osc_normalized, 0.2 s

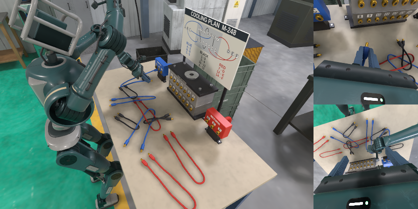R 346 64 486, 0 0 -100, 0 100 0, 110. L 513 86 148, 60 -25 -76, -39 -92 0, 16. Base. Camera 140 -829 808, 32 67 -67, 90 -43 1

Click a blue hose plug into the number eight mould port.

[0.000, 0.000, 0.000, 0.000, 0.000, 0.000, -1.00, 0.147, -0.059, -0.089, -0.012, -0.029, 0.280, 0.99, 0.000, 0.000, 0.000]
